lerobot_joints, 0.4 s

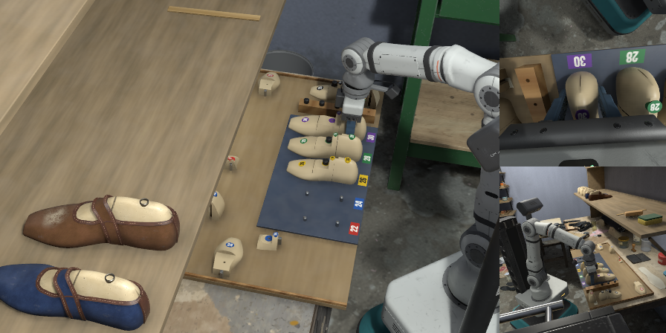R joints -16 5 108 0 66 -34, 472 120 34, 0 0 -100, -76 64 0, 46. Torso joints 38. Base. Camera -676 995 1293, 64 -33 -70, -46 -89 0
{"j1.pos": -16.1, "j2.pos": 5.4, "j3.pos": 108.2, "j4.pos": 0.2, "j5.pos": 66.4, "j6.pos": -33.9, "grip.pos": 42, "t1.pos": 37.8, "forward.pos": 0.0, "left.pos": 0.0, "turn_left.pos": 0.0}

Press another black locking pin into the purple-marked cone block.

{"j1.pos": -16.1, "j2.pos": 5.4, "j3.pos": 108.1, "j4.pos": 0.3, "j5.pos": 66.6, "j6.pos": -33.9, "grip.pos": 56, "t1.pos": 37.7, "forward.pos": 0.0, "left.pos": 0.0, "turn_left.pos": 0.0}
